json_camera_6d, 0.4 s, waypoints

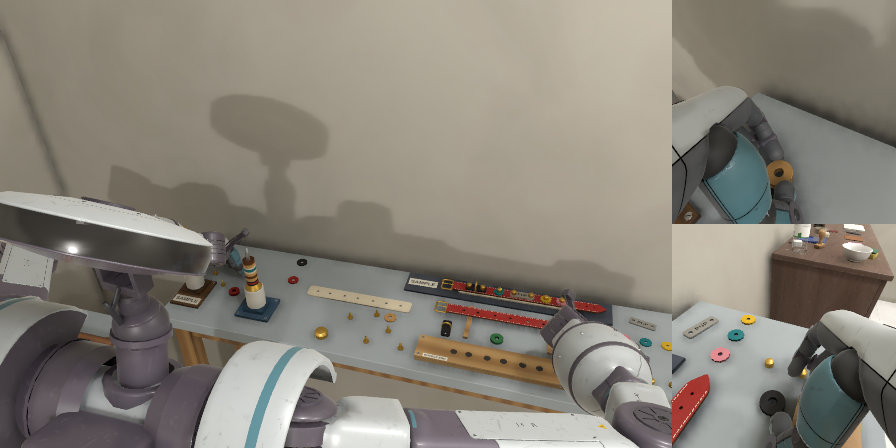R 630 326 1384, 19 50 84, 95 12 -28, 29, tips 24 24 134, 25 93 135, 9 54 93. L -285 134 1809, 42 60 69, 54 44 -72, 15, tips 24 -32 133, 26 -80 136, 9 -54 92. Camera 1934, -7 -82 -57
{"right": {"position": [0.630, 0.326, 1.384], "rotation": [0.240, -0.858, 0.455, 0.952, 0.117, -0.282], "gripper": 0.029, "thumb": [0.024, 0.024, 0.134], "index": [0.025, 0.093, 0.135], "middle": [0.009, 0.054, 0.093]}, "left": {"position": [-0.285, 0.134, 1.809], "rotation": [0.728, -0.672, 0.138, 0.543, 0.440, -0.715], "gripper": 0.015, "thumb": [0.024, -0.032, 0.133], "index": [0.026, -0.080, 0.136], "middle": [0.009, -0.054, 0.092]}}

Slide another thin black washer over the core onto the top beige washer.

{"right": {"position": [0.630, 0.326, 1.384], "rotation": [0.239, -0.858, 0.455, 0.952, 0.116, -0.282], "gripper": 0.029, "thumb": [0.024, 0.024, 0.134], "index": [0.025, 0.093, 0.135], "middle": [0.009, 0.054, 0.093]}, "left": {"position": [-0.287, 0.119, 1.798], "rotation": [0.730, -0.670, 0.136, 0.539, 0.442, -0.717], "gripper": 0.000, "thumb": [0.024, -0.036, 0.132], "index": [0.027, -0.075, 0.134], "middle": [0.009, -0.053, 0.087]}}
